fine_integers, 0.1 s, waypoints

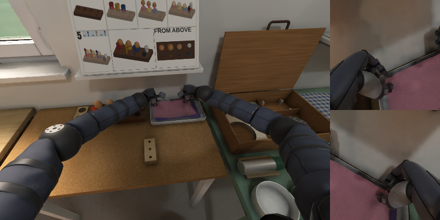R 726 -255 56, 27 13 -95, 96 -6 27, 8, tips 15 30 124, 15 63 125, 6 44 74, -10 40 66, -22 39 59. L 736 -92 56, 22 -35 -91, -96 11 -27, 8, tips 15 -30 124, 15 -63 125, 6 -44 74, -10 -40 66, -22 -39 59. Base. Head -12 46. Camera 129 -17 617, 68 -14 -72, -21 -98 0
72585,-25483,5608,21682,20872,4397,788,1498,3048,12421,1520,6305,12513,627,4366,7426,-959,4012,6587,-2157,3928,5937,73643,-9224,5608,19564,-22929,6451,835,1542,-2992,12404,1520,-6294,12529,645,-4360,7422,-978,-3997,6624,-2164,-3946,5895,0,0,0,-2078,8023

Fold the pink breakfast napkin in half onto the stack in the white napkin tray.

72549,-25517,5794,21746,20891,4621,679,1479,3130,12442,1520,6207,12514,621,4356,7427,-960,4012,6594,-2141,3930,5949,73640,-9334,5885,19567,-22964,6557,848,1539,-3003,12404,1484,-6361,12592,640,-4366,7439,-978,-3997,6629,-2147,-3948,5906,18,-1,8,-2015,8023
